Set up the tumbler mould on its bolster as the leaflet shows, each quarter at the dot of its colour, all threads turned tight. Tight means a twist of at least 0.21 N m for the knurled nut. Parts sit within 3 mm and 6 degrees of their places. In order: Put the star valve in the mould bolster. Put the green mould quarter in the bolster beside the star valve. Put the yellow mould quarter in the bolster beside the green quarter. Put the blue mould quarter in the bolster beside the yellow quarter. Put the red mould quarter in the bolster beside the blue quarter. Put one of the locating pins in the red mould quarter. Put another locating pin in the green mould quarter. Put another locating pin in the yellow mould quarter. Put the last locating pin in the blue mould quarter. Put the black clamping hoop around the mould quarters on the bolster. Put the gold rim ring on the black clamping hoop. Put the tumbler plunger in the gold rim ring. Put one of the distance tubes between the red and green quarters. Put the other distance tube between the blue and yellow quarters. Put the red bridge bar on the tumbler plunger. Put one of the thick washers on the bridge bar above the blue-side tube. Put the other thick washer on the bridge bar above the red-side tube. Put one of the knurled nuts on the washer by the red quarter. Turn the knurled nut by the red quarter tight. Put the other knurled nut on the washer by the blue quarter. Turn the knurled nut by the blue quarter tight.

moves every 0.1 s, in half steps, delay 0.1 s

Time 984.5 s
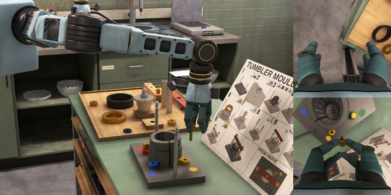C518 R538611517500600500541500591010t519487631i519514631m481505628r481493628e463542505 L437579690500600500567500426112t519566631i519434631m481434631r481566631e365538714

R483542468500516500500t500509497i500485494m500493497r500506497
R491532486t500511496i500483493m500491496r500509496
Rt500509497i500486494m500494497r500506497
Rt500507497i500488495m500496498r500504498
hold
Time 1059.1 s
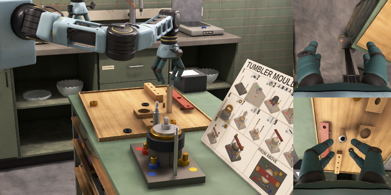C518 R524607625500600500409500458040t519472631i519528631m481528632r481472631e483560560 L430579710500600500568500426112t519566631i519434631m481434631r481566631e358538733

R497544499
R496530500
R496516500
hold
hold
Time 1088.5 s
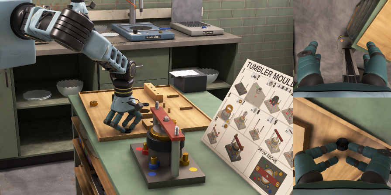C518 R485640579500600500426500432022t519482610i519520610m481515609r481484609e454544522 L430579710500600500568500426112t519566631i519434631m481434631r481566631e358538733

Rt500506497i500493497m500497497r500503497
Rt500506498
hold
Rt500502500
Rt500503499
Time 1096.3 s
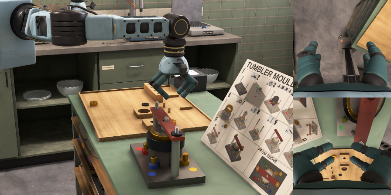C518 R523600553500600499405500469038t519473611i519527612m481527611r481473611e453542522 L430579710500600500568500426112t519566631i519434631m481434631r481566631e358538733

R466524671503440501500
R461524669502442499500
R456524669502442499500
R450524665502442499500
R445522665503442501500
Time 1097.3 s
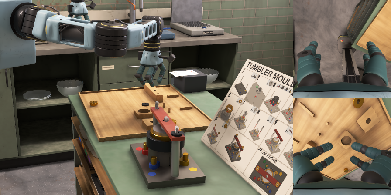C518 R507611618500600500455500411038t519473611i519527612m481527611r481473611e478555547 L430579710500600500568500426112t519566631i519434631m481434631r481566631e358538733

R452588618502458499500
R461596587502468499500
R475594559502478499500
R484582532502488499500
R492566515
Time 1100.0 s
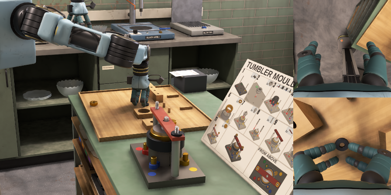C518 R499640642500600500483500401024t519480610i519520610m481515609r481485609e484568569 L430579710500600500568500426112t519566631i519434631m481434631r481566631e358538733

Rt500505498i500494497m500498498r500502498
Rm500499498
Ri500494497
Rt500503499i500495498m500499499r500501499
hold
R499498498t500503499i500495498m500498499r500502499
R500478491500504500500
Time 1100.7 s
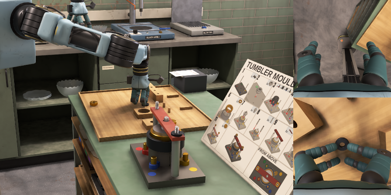C518 R498640642500600500483500401018t519483608i519518608m481512607r481488607e484568569 L430579710500600500568500426112t519566631i519434631m481434631r481566631e358538733

R500454478500508500500
R506430442500522500500t500504498i500494497m500498499r500502499
R509416403500536500500
R514414370500548500500
R517418348500556500500
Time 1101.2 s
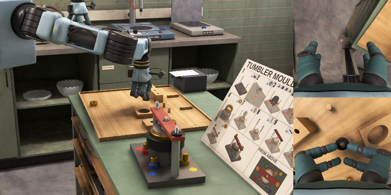C518 R500630633500600500471500404018t519483609i519517609m481510606r481490606e483564561 L430579710500600500568500426112t519566631i519434631m481434631r481566631e358538733

R517422339498560501500
R517426335498562501500
R517428335499562503500
R518430332499564503500
R518432332498564501500e400446410
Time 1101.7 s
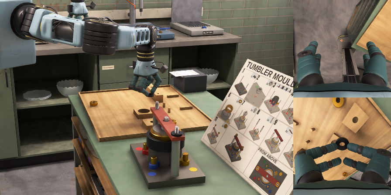C518 R504615602501600501436501423018t519483609i519517609m481510606r481491606e470551536 L430579710500600500568500426112t519566631i519434631m481434631r481566631e358538733

R518432332498564501500e400458425
R517436335498562501500
R515440340498560501500
R513450354498554501500
R512460375498548501500
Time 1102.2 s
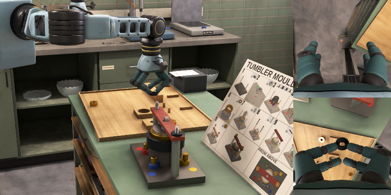C518 R508603570500600501410500456018t519483609i519517609m481510606r481491606e451542521 L430579710500600500568500426112t519566631i519434631m481434631r481566631e358538733

R508476401498538501500
R506488429498528501500
R503496454
R500498478499508498500
hold
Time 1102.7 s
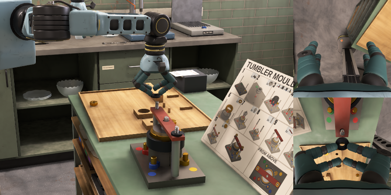C518 R509599553500600500403500476018t519483609i519517609m481510606r481491606e442538517 L430579710500600500568500426112t519566631i519434631m481434631r481566631e358538733

hold
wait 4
R496498497
R499498494
R499498489e502508499
R500500487
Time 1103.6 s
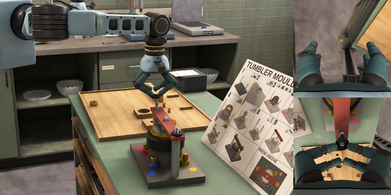C518 R510599552500600500403500477018t519483609i519517609m481510606r481491606e441538517 L430579710500600500568500426112t519566631i519434631m481434631r481566631e358538733

R502502486
R502504486
R500506487
R498506492
R497506495
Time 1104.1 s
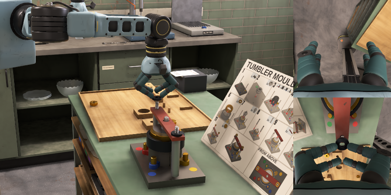C518 R510600550500600500403500477018t519483609i519517609m481510606r481491606e441539516 L430579710500600500568500426112t519566631i519434631m481434631r481566631e358538733

R497506499
R497508499
R498510501
R497512499
R496512500
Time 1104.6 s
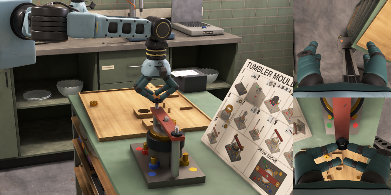C518 R511602549500600500403500477018t519483609i519517609m481510606r481491606e441539517 L430579710500600500568500426112t519566631i519434631m481434631r481566631e358538733

R496514500
R496514502
R498514501
R498512501
R497510499
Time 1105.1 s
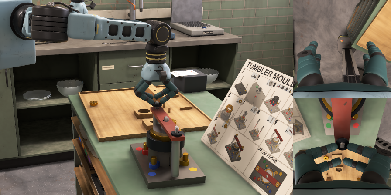C518 R511605549500600500403500477018t519483609i519517609m481510606r481491606e442539517 L430579710500600500568500426112t519566631i519434631m481434631r481566631e358538733

R496508500
R496506500
hold
hold
hold
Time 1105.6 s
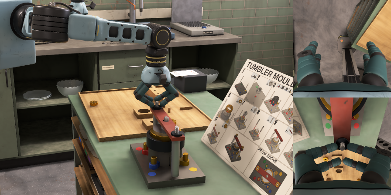C518 R510607549500600500403500477018t519483609i519517609m481510606r481491606e442539517 L430579710500600500568500426112t519566631i519434631m481434631r481566631e358538733

Ri500495498
Rt500502499i500498499
Rt500499500i500501500m500501500r500499500
R496496502t500497500i500503500m500503500r500497500
R492482515500494500500t500495500i500505500m500505500r500495500
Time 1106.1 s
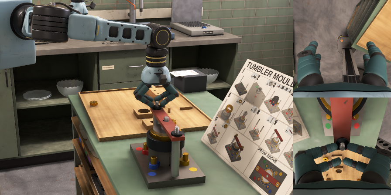C518 R510607549500600500403500477019t519483609i519518609m481510606r481490606e442539517 L430579710500600500568500426112t519566631i519434631m481434631r481566631e358538733

R485470534500484500500t500493500i500507501m500512502r500488502
R471476574500466500500m500512503r500488503
R457492611500448500500i500503500r500490503e527510510
R445514641500432500500t500499501r500494502e546518518
R439530657500426500500m500503501
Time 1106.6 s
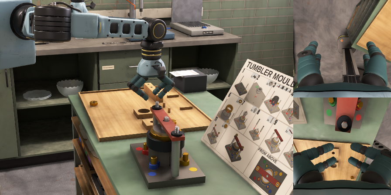C518 R506604561500600500409500459033t519476609i519524609m481522608r481478608e443539517 L430579710500600500568500426112t519566631i519434631m481434631r481566631e358538733

R434540660501422502500
R427544659501422502500m500501501
R419546656503420501500
R411546653503420501500
R401548646503420501500
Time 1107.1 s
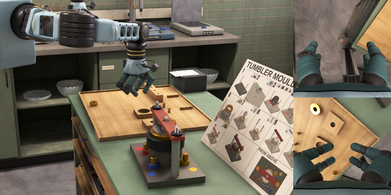C518 R494612592500600499442499419033t519476610i519525609m481525609r481476609e457544524 L430579710500600500568500426112t519566631i519434631m481434631r481566631e358538733

R394548641503420501500
R384548634503420501500
R380548630503422501500
R378548622503424501500e572568628
R381548614502428499500e560568635
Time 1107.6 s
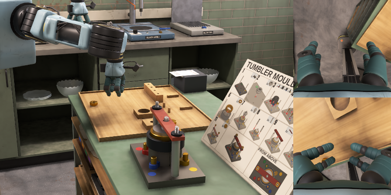C518 R473622619500600499492499400033t519476610i519525609m481525609r481476609e474555541 L430579710500600500568500426112t519566631i519434631m481434631r481566631e358538733

R392546600502436499500
R409544583502446499500
R429540560503460501500
R451536541503472501500
R471524523
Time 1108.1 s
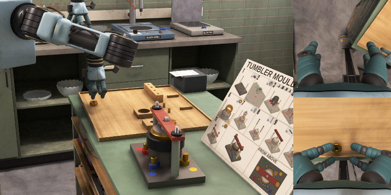C518 R455631636500600499530499405033t519476610i519525609m481525609r481476609e483567565 L430579710500600500568500426112t519566631i519434631m481434631r481566631e358538733

R485514510500492500500
hold
hold
hold
hold
R498512501
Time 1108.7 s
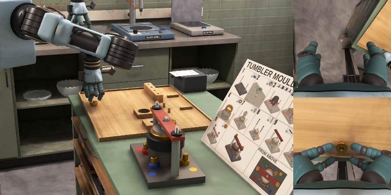C518 R452634638500600500535500406033t519476610i519525609m481525609r481476609e483570569 L430579710500600500568500426112t519566631i519434631m481434631r481566631e358538733

R499524503
R498534501
R498534501
R497528499
R497520499
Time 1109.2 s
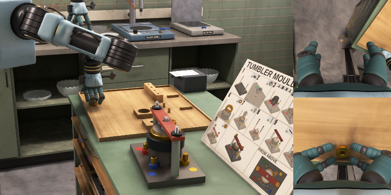C518 R452639639500600499535499406033t519476610i519525609m481525609r481476609e483572570 L430579710500600500568500426112t519566631i519434631m481434631r481566631e358538733

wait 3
Rt500499500
hold
hold
Rt500499500
Rt500504500i500495500m500495500r500505500
Rt500505500
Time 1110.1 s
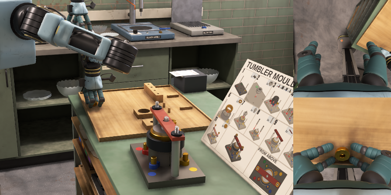C518 R452640639500600500535500406033t519475609i519524609m481524609r481476609e482572570 L430579710500600500568500426112t519566631i519434631m481434631r481566631e358538733

R499500498i500495500m500495500r500505500
Rt500505500i500495500m500495500r500505500
Rt500505500i500495500m500495500r500505500
Rt500505500i500495500m500495500r500505500
Rt500505500i500495500m500495500r500505500
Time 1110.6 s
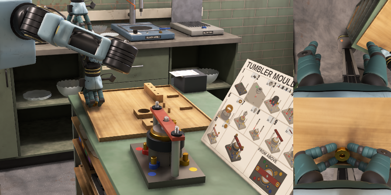C518 R452641639500600500535500406018t519483609i519517609m481517609r481483609e482572570 L430579710500600500568500426112t519566631i519434631m481434631r481566631e358538733

Rt500505500i500495500m500495500r500505500
Rt500505500i500495500m500495500r500505500
Rt500500499i500499500m500499500r500501500
Rt500503497i500495496m500495496r500505496
Rt500506495i500490492m500490492r500510492
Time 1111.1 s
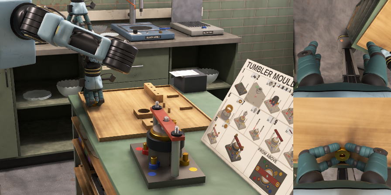C518 R453640638500600500535500406009t519487609i519513610m481513610r481488610e482572570 L430579710500600500568500426112t519566631i519434631m481434631r481566631e358538733

Rt500509493i500487489m500487489r500513489
R497498499t500507495i500489491m500488491r500511491
Rt500507495i500489492m500488492r500511492
hold
Rt500507496
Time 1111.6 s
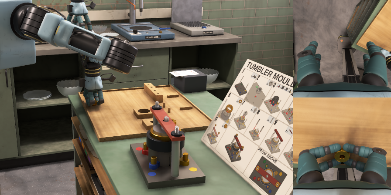C518 R452641639500600500535500406003t519490607i519509606m481509607r481491607e482572570 L430579710500600500568500426112t519566631i519434631m481434631r481566631e358538733

hold
hold
R504474494500498500500
R512448483500494500500
R539426455502482499500
R567418426500470500500
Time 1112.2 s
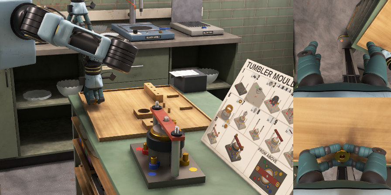C518 R453638638500600500536500407003t519490607i519509607m481509607r481491607e483571568 L430579710500600500568500426112t519566631i519434631m481434631r481566631e358538733

R590420400500460500500
R604426384500452500500
R609432375500448500500
R611436370498448501500
R607436365497448499500
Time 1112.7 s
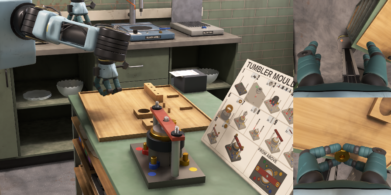C518 R470623620500600501558501419003t519491607i519509607m481509607r481491607e476557544 L430579710500600500568500426112t519566631i519434631m481434631r481566631e358538733

R603436363499446498500
R598438356499446498500e402454416
R591438351499446498500e402464429
R582438346498446501500e407474440
R574438343498446501500e416478453
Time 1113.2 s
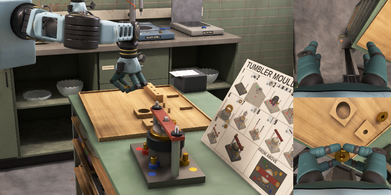C518 R488612596500600501581500442003t519491607i519509607m481509607r481491607e458545524 L430579710500600500568500426112t519566631i519434631m481434631r481566631e358538733

R568438340497446499500e426482464
R562440336499446498500e434488472
R555446337497448499500
R551454341497450499500
R544470355497454499500
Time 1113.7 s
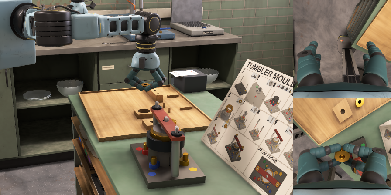C518 R504599562500600501597500478003t519491607i519509607m481509607r481491607e442541517 L430579710500600500568500426112t519566631i519434631m481434631r481566631e358538733

R538486376497460499500
R527506408497470499500
R517520439497480499500
R509520467
R502514486
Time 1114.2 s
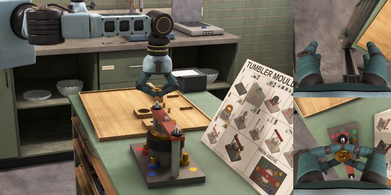C518 R511597540500600501600500503003t519491607i519509607m481509607r481491607e439540515 L430579710500600500568500426112t519566631i519434631m481434631r481566631e358538733

hold
hold
hold
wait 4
R496498502
R496500506
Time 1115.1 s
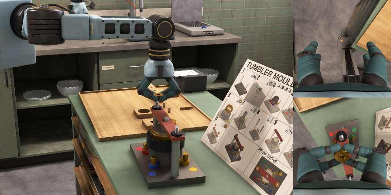C518 R512599538500600500600500505003t519491607i519509607m481509607r481491607e439540515 L430579710500600500568500426112t519566631i519434631m481434631r481566631e358538733

R496502511
R495504513
R495506513
R495506513e504510500
R495504513
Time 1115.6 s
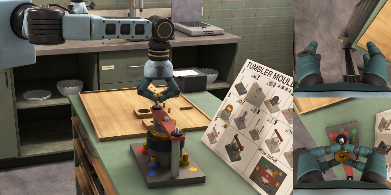C518 R512600540500600500600500505003t519491607i519509607m481509607r481491607e439540516 L430579710500600500568500426112t519566631i519434631m481434631r481566631e358538733

R496502515
R496502515
R496502515
R495504513
R495506513
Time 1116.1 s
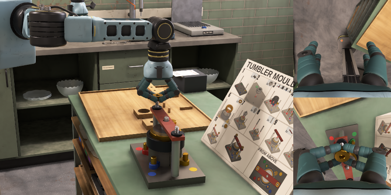C518 R512601543500600500600500505003t519491607i519509607m481509607r481491607e440542516 L430579710500600500568500426112t519566631i519434631m481434631r481566631e358538733

R495506509
R496508506
R496508502
R496510502
R496510500
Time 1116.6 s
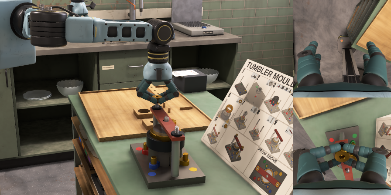C518 R512603544500600500600500505003t519491607i519509607m481509607r481491607e440542516 L430579710500600500568500426112t519566631i519434631m481434631r481566631e358538733

R496510500
R497510499
R497508499
hold
R497502499
